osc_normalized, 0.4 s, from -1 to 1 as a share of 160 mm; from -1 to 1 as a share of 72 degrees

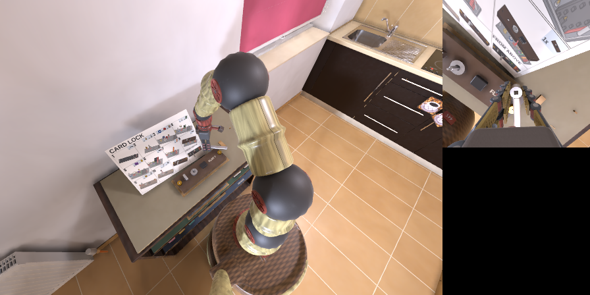R 532 -30 102, 0 0 -100, 83 -55 0, 26. Base. Camera 38 157 905, 47 -26 -84, -49 -87 0

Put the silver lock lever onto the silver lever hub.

[-0.195, 0.289, 0.055, 0.000, 0.000, -0.215, 0.74, 0.000, 0.000, 0.000]
